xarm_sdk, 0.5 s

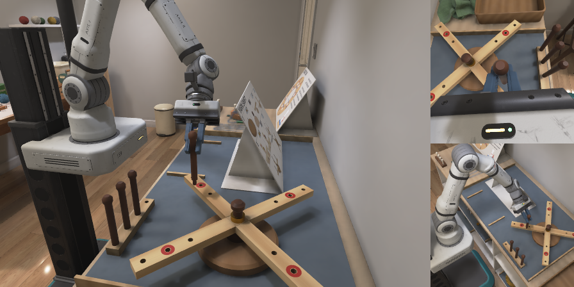R 484 -216 212, 6 -71 -70, -100 -8 0, 15. Base. Camera 663 -793 480, -20 90 -39, 98 21 -1
arm.set_servo_cartesian([483.8, -216.5, 212.5, -179.9, -45.7, -85.2])
arm.set_gripper_position(114)
base.move(0.0, 0.0, 0.0)

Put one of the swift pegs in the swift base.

arm.set_servo_cartesian([609.8, -203.9, 232.6, -179.9, -46.0, -72.4])
arm.set_gripper_position(49)
base.move(0.1, 0.0, 0.0)
